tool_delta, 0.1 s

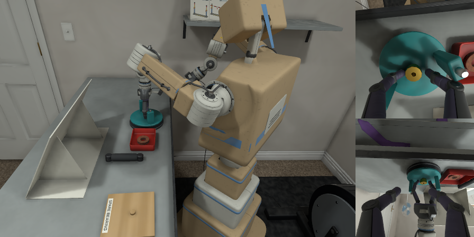R 6 506 1022, -71 71 -3, 4 0 -100, 60, tips 0 -38 146, 0 38 147. L -141 595 968, 0 100 0, 0 0 -100, 43, tips 0 30 146, 0 -29 146. Base. Camera 653, 2 54 84, 100 -4 0

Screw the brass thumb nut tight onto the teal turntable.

R500500500500500500501t500499500i500500500 L501500500501500438492t500495500i500504500 B500500500
